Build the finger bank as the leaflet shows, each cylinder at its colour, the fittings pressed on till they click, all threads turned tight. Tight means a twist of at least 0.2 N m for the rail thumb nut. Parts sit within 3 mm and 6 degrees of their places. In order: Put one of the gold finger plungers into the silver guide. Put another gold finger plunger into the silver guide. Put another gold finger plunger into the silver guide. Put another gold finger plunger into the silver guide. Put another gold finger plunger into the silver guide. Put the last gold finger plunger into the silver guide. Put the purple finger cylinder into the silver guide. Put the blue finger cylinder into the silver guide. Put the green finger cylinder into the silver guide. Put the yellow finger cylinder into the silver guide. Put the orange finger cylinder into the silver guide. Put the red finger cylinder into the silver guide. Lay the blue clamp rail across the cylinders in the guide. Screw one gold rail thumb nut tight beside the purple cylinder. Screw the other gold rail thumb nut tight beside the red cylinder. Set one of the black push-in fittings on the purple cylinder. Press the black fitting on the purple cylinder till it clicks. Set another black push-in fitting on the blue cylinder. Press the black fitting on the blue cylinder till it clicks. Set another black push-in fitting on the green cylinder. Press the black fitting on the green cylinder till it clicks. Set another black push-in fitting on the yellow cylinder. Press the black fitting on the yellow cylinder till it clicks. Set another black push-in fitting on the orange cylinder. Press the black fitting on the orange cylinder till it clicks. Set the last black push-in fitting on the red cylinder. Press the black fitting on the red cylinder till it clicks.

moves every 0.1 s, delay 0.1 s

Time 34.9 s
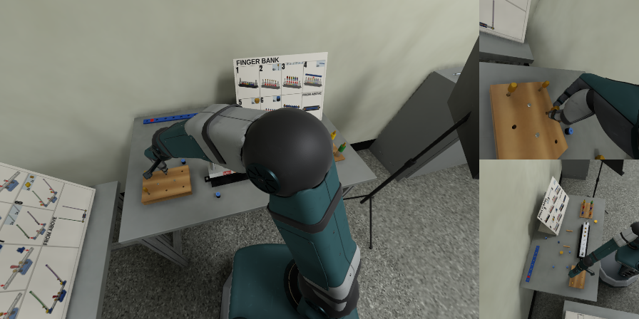C553 R427641342500600500422500563000t515535624i516557625m506543573e510543280 E505553

Rm500500497
Ri502487496m500500497
R500498500m500500497
R500491500m500500497
R502482501
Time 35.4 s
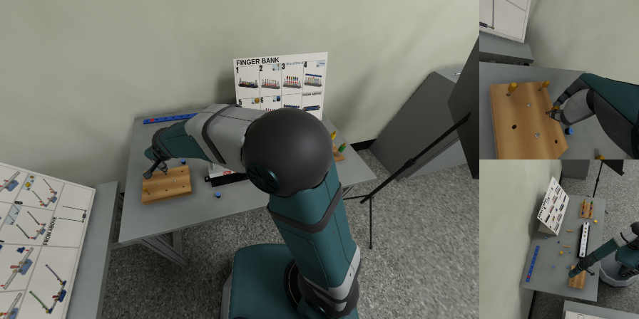C553 R427641342500600500422500563000t515536624i516557626m506544568e511542280 E505553

R510475504500502500500t502513496m500500497
R521471508500504500500
R535475513500507500500m500500497
R546481517500509500500
R551486517500510500500
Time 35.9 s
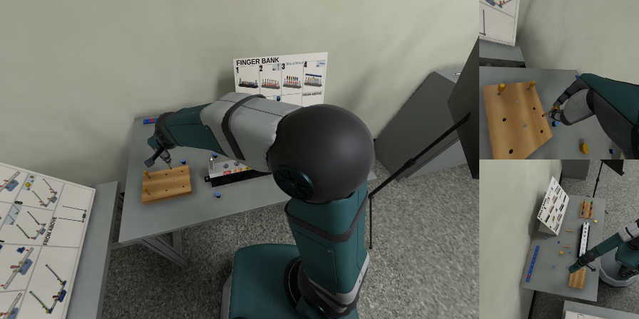C553 R438628346500600500427500569000t515536624i516557626m507544565e521537275 E505553

R554489515500510499500m500501498
R556491513500510499500
R557492512500511499500
R558493509500511499500
R558494506500511499500
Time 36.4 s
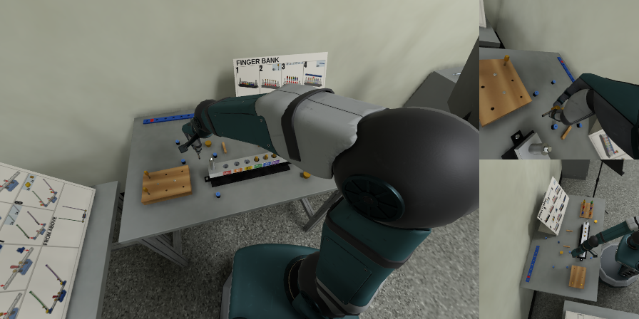C553 R466623353499600500441500581000t515536624i516557626m507545563e534533266 E505553

R559495503500512499500
R559495501500512499500
R558497498500512499500
R554500496500512499500
R541505496500509499500
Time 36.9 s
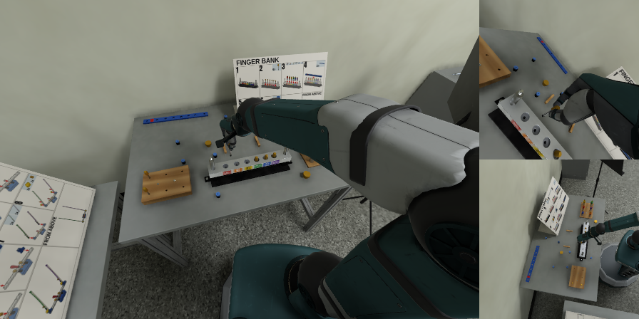C553 R494621352499600500460500592000t515536624i516557626m507545562e543532252 E505553

R526508498500505499500
R514509500
R507508501500501499500
R503505501
hold
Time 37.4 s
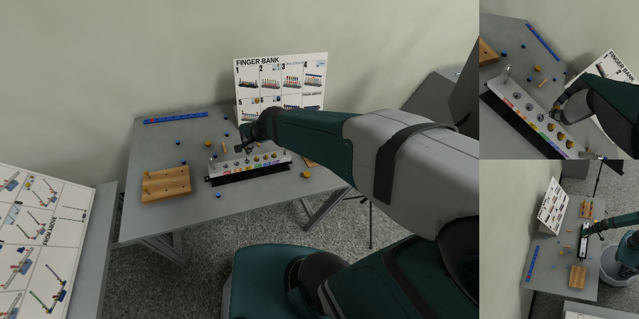C553 R504624351500600500466500594000t515536624i516557626m507545562e544532251 E505553

hold
hold
hold
R500502500
R500505500
R500506500
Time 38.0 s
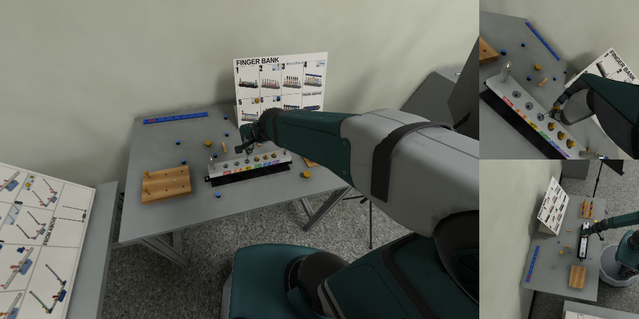C553 R504626351500600500466500594000t515536624i516557626m507545562e544532252 E505553

R500505501
R500505501
R500505500
R500504500
R500504500
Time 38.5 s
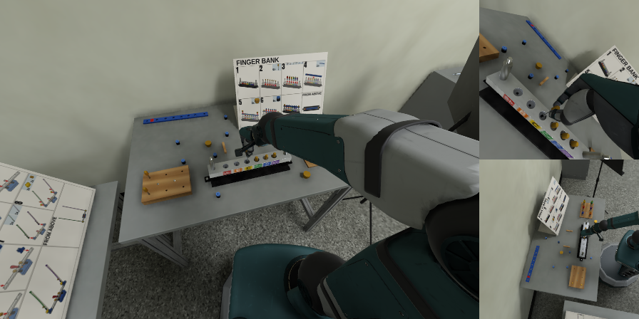C553 R504628351500600500466500594000t515536624i516557626m507545562e543532253 E505553

R500503500
R500503500
hold
R500503500
R500503499
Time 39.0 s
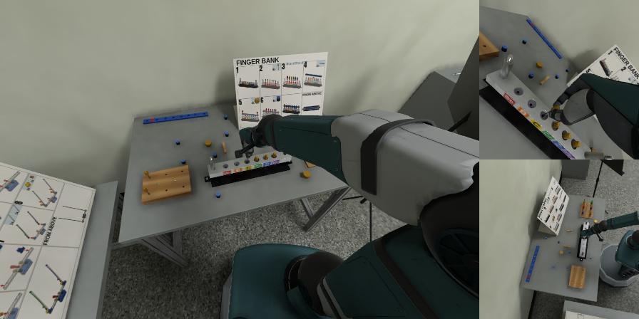C553 R504630351500600500466500594000t515536624i516557626m507545562e543532254 E505553

R500504499
R500505500
R500505500
R500505500
R500505499
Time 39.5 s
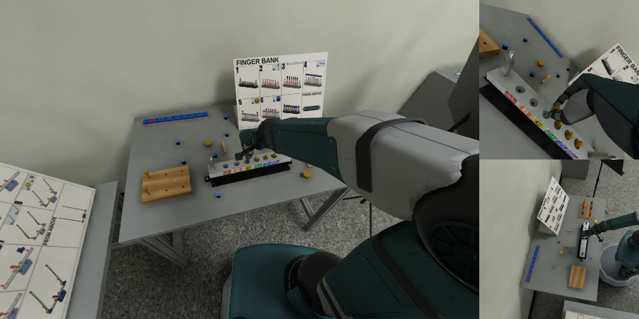C553 R504632351500600500466500594000t515536624i516557626m507545562e542532256 E505553

R500506499
R500505499
R500505499
R501506499
R501506500
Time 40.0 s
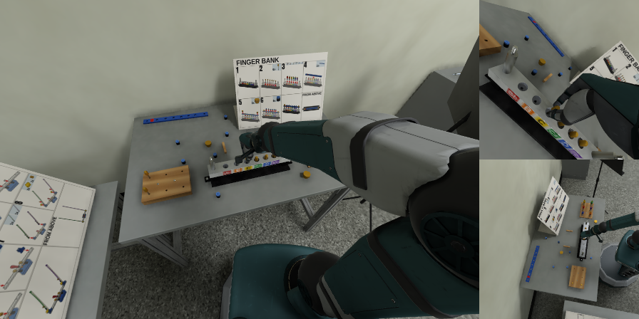C553 R504635351500600500466500594000t515536624i516557626m507545562e542532257 E505553

R500505500
R500505499
R500505499
hold
hold
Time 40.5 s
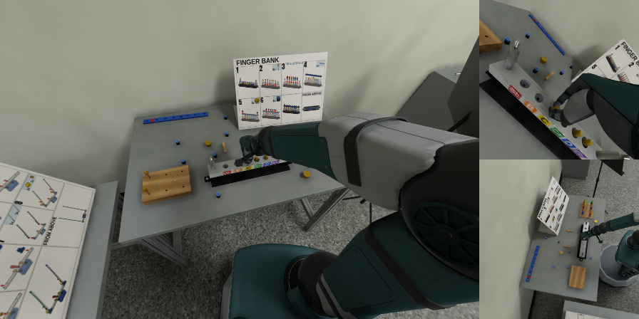C553 R504638351500600500466500594000t515536624i516557626m507545562e541532259 E505553

hold
Rt501506498i501493497
Rt500499500i500499500
Rt500498500i500502500
Rt500496500i499504500
Rt500496500i499507500m500500502
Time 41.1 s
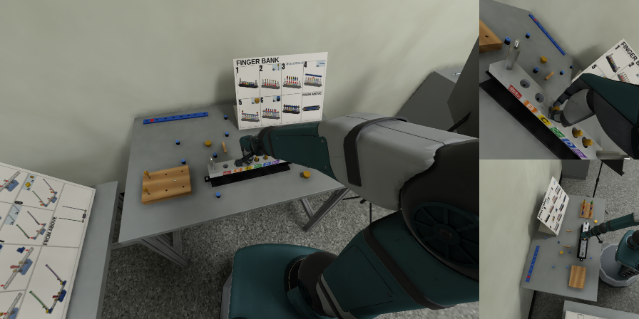C553 R504638351500600500466500594004t515533624i516559626m507545562e541532259 E505553

Rt500496500i499507500m500497504
Rt500499500m500499507
Rm500500504
R500496500m500500503
R500489500m499501504
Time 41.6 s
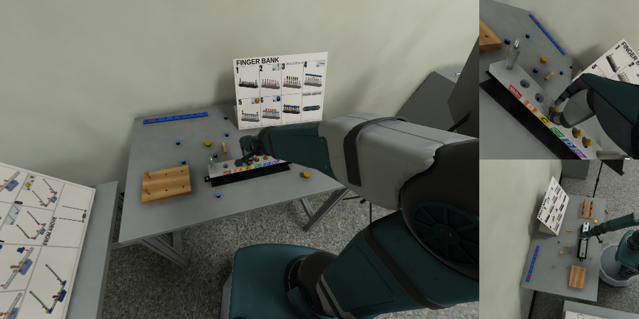C553 R504637350500600500466500594009t515530624i515566626m507543569e541532258 E505553

R495482494500498500500i500499500
R484477484500495500500i500498500m500501503
R473478475500490500500m500500502
R464484468500487500500i500498500m500500502
R457490466499485500500
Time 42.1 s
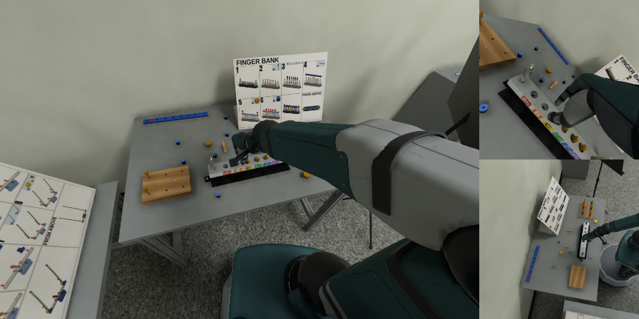C553 R494627341500600501454499589009t515530624i515564626m506544573e546532248 E505553

R452493466499484500500m500500501
R450495469499484500500
R448497471499484501500
R445498473499485501500
R444498476499486501500
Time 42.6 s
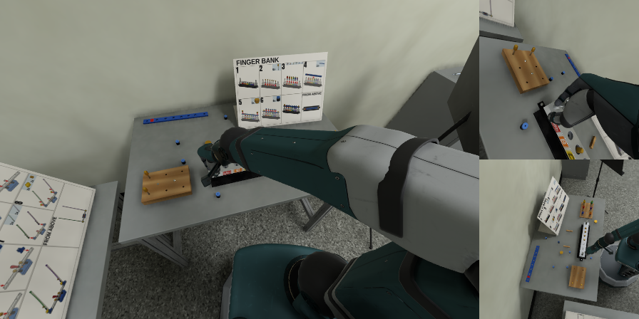C553 R470625327501600500431500573008t515530624i515563626m506544574e545532251 E505553

R443499480500487501500
R442501484500488501500
R441502488500490501500
R440504491499491501500
R441507495500492501500
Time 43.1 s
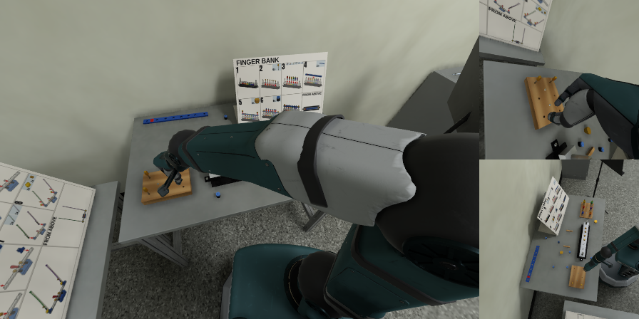C553 R441625321501600500418501557008t515530624i515563626m506544574e531533262 E505553

R443511498500493501500
R450519501500495501500
R459529502500497501500
R473532501500498501500
R487529500
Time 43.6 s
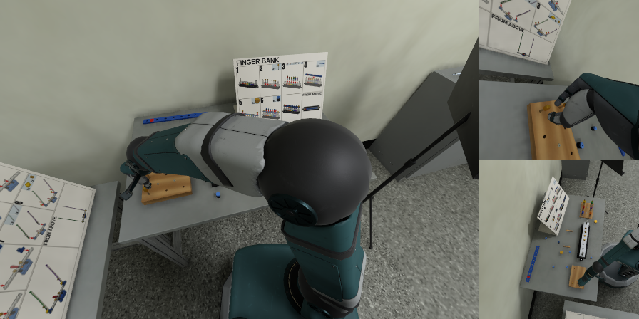C553 R418636322501600500413501550008t515530624i515563626m506544574e511540272 E505553

R497519499
R500509499
hold
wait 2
Rt500505500i501494500
hold
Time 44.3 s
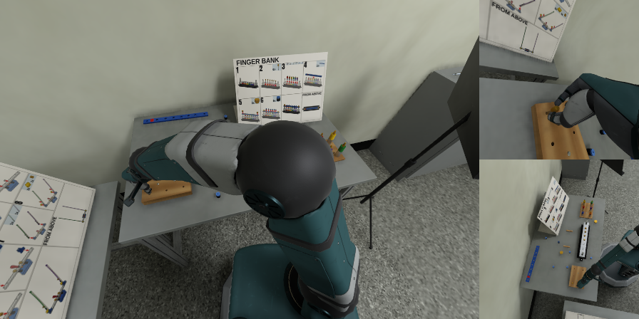C553 R417641321500600500413500550008t515530624i515563626m506544574e508541273 E505553

Rt500505500i501493500
Rt500505500i500493500
Rt500503499i500495498
Rt501508497i502491496m500500498
Rt502513495i503487494m500500497
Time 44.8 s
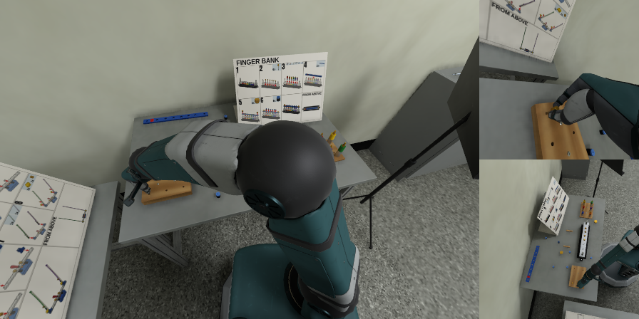C553 R417641321500600500413500550001t515534625i516557626m506544574e508541273 E505553

Rt502514495i502488495m500500497
Ri502487495m500500497
Rm500500497
R500496500m500500497
R500488500
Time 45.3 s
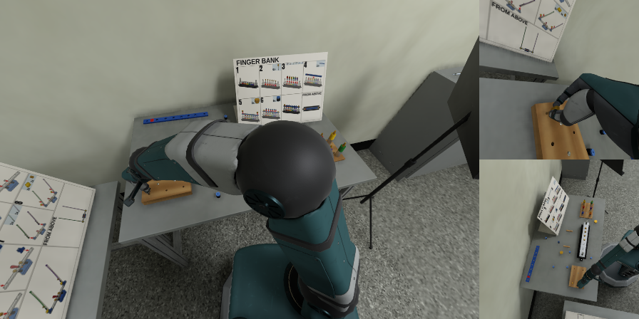C553 R417641321500600500413500550000t515535624i517557625m506544569e509541273 E505553

R505479500m500500497
R514473501500501500500
R526472502500503500500
R539476504500505500500m500500497
R548482506500507500500
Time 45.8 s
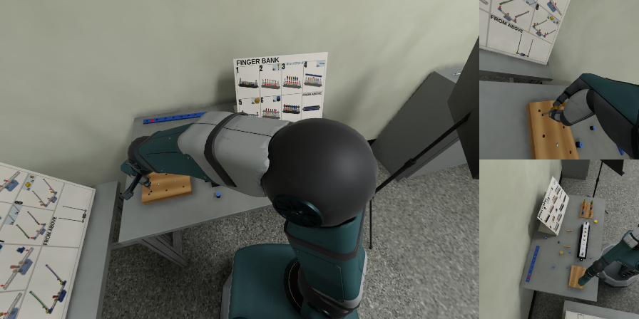C553 R424629322500600500415500552000t515536624i517557625m506544566e520536268 E505553

R552486508500508500500
R552488511500509499500
R552489514499510499500
R552490517499511499500
R552492519500511499500
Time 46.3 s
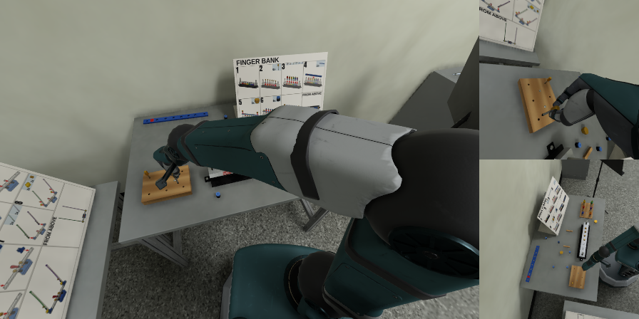C553 R451622327499600500424499565000t515536624i517557625m506544563e538532258 E505553

R552493521500512499500
R552493523500513499500
R551494525500514499500
R550496528500514499500
R549500529500514499500
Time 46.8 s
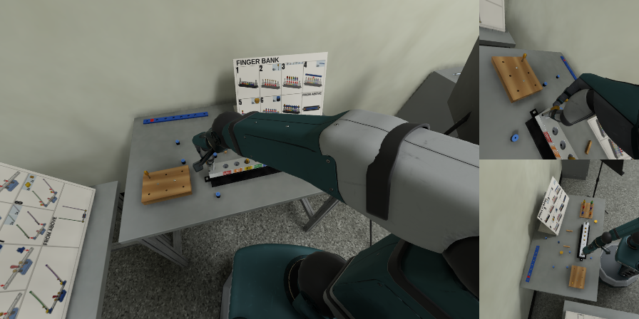C553 R476618337499600500442500581000t515536624i517557625m506544563e545532250 E505553

R546504530500514499500
R537508525500511499500
R524512517501506499500
R513513508501503499500
R506511504t503513496m500501499
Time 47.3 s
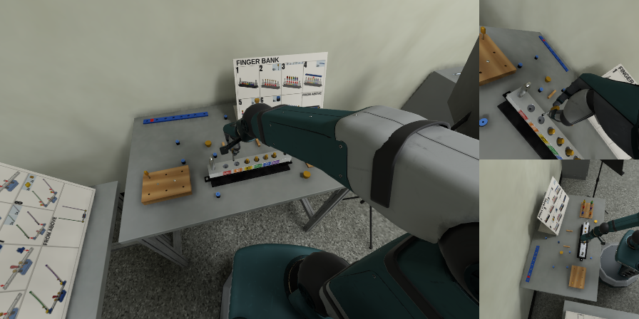C553 R493622348500600500457500590000t515536624i517557625m506544563e544532252 E505553

R503507502
hold
hold
hold
R500500500
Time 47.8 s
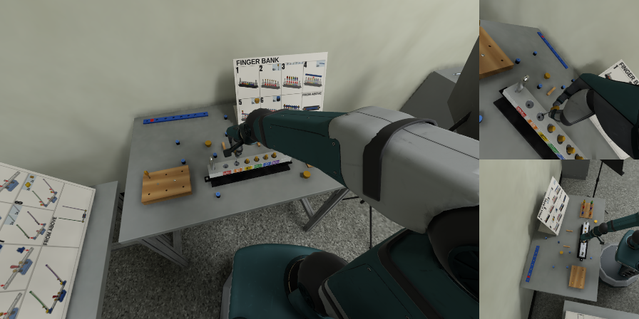C553 R494624349500600500458500591000t516535624i517557625m506545563e543532253 E505553

R500501500
R501503500
R501505500
R501506499
R501505499
R501505500
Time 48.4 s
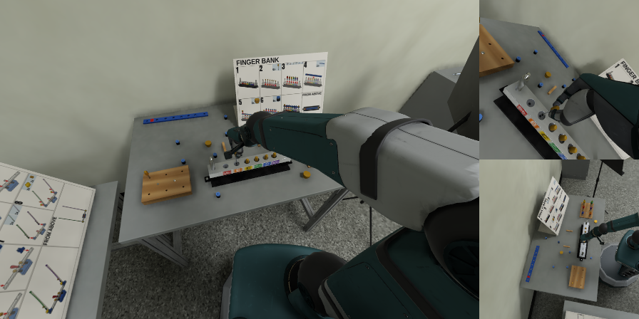C553 R495627348500600500458500591000t516535624i517557625m506545563e543532254 E505553

R501505500
R500505500
R500504500
R500503500
R500502500
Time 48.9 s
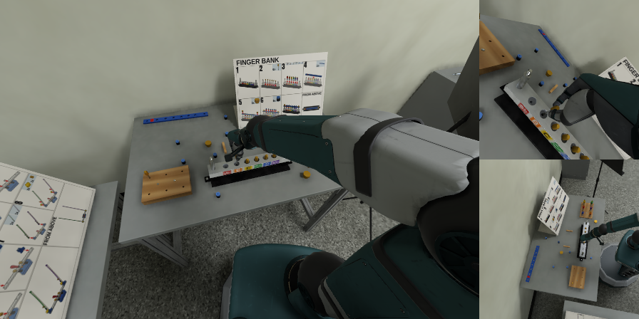C553 R495629348500600500458500591000t516535624i517557625m506545563e542532255 E505553

R500502500
R500502500
R500503500
R500505500
R500506500
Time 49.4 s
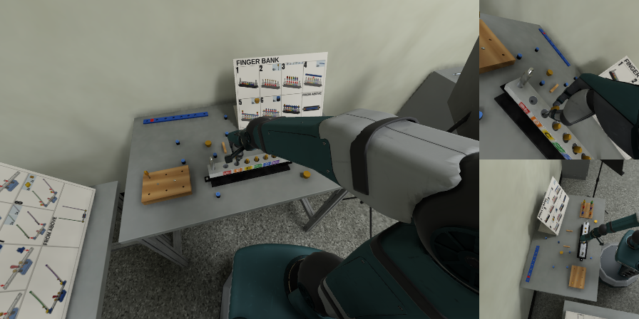C553 R495631348500600500458500591000t516535624i517557625m506545563e542532256 E505553

R500505500
R500505499
R500506499
R500506500
R500505500
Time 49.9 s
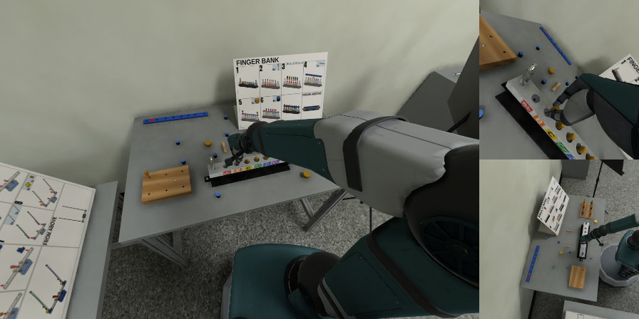C553 R495634348500600500458500591000t516535624i517557625m506545563e541532258 E505553

R500505500
R500505500
R500505500
R500505500
R500506500
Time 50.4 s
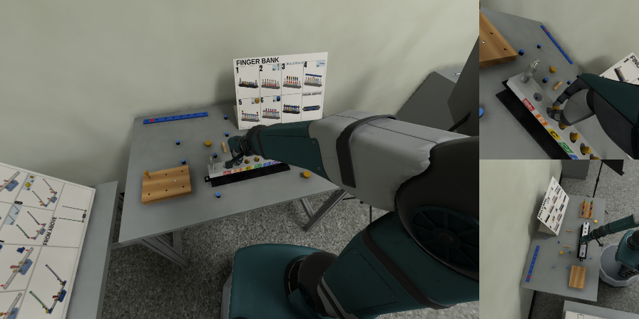C553 R495637348500600500458500591000t516535624i517557625m506545563e540532259 E505553

R500505500
hold
R500500500
R500500500
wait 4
Rt503511497i501490497
Rt501504499i500496499
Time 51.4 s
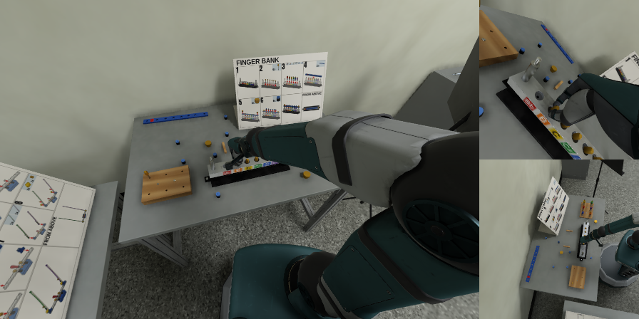C553 R495638348500600500458500591001t516535624i517557626m506545563e540532260 E505553

Rt500499500i500501500
Rt499497500i500503500
Rt500496500i500504500
hold
Rt500499500i500503500
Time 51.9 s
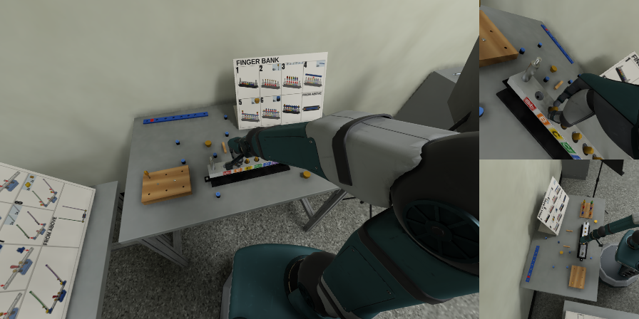C553 R495638348500600500458500591006t516531624i517560626m506545562e540532260 E505553

hold
Ri500502500
hold
R500499500
R500494500
R499487500i499502500m500499502
R490480503500498500500i499501500m500499506
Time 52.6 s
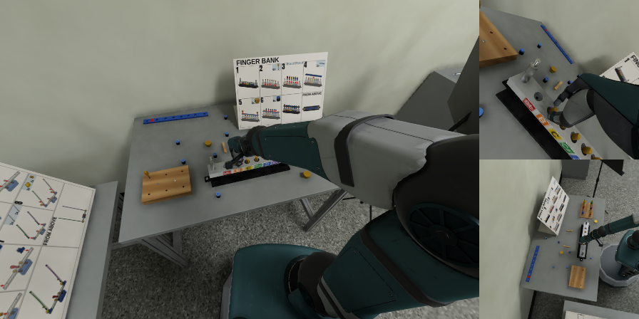C553 R495635348500600500458500591008t516531624i517563625m506545563e541532258 E505553

R478476509500496500500m500500507
R466480513500494500500t499499500m500500507
R456487514500492500500m500501504
R450491512500491500500m500500502
R448494509500491501500i499500500m500500502
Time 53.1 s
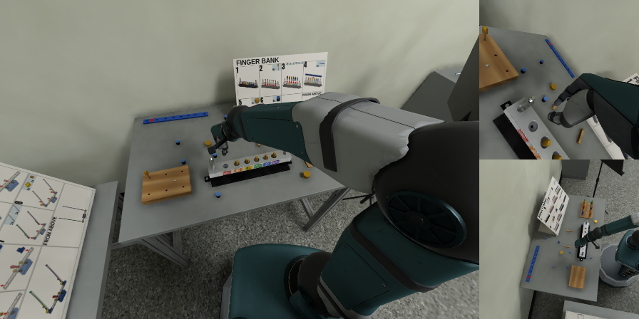C553 R476626355501600500447501585009t515530624i516563625m507544571e536533265 E505553

R448495505500492501500
R447496502500491501500m500500502
R446498497500491501500
R446499493500491501500
R447500488500491501500m500499501
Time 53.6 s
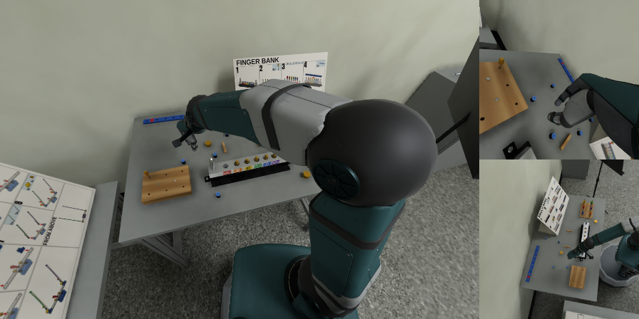C553 R449624356501600499434501575009t515530624i515564626m507544574e524537275 E505553

R448501485501490501500
R450503481501490501500
R451505477500491501500
R453509474500491501500
R457514473500491501500
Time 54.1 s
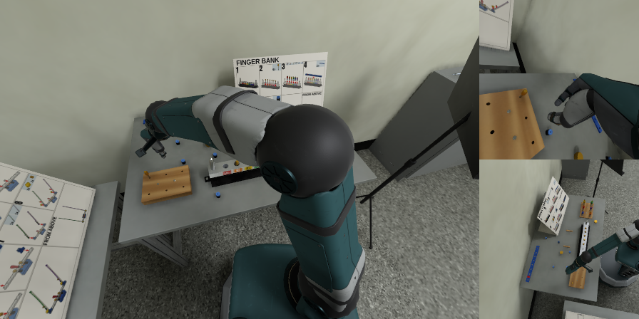C553 R423627346500600500422500563008t515530624i515564626m507543574e512542279 E505553

R466523477500493501500
R476531482500495500500
R487529489
R495523495
R500512498
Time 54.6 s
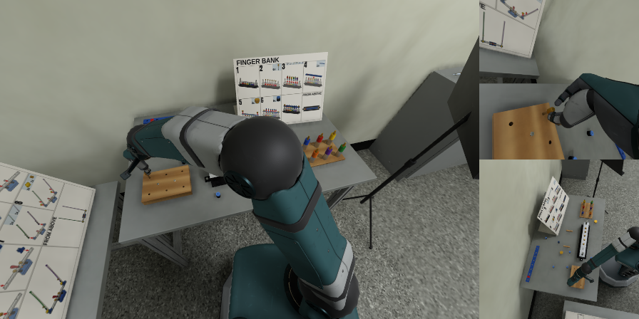C553 R413640339500600500417500556008t515530624i515564626m507543574e503547281 E505553

R500505499
hold
hold
Rt500505500i501495500
hold
Rt500505500i501494500
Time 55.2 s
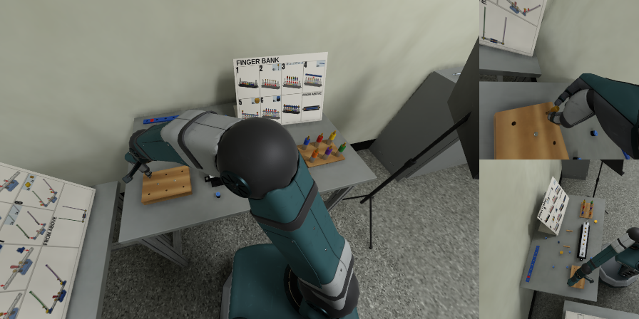C553 R412641338500600500417500556005t515532624i516561626m507543574e503547281 E505553

Rt500505500i500494500
Rt500501499i500498499
R501500500500500500500t501506498i501494498m500500499
Rt501511496i502489496m500500497
Rt501513495i502488495
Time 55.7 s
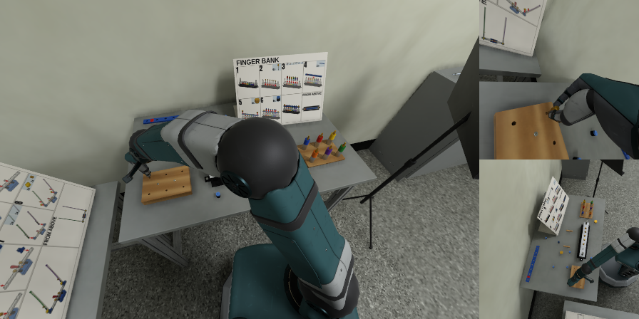C553 R413641338500600500417500556001t515535624i516558626m507543574e503547281 E505553

Rt501513496m500500497
Ri502488495m500500497
R500499500m500500497
R500492500m500500497
R500483501
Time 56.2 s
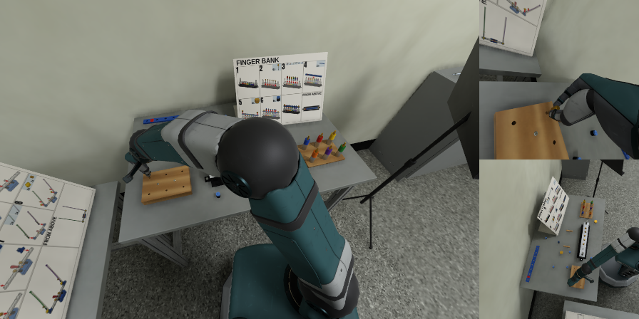C553 R413640338500600500417500556000t515536624i516557625m507543569e503547281 E505553

R507476506500502500500i502488496m500500497
R516472512500504500500
R529474520500506500500m500500497
R539480525500508500500
R546486526500509500500m500501498
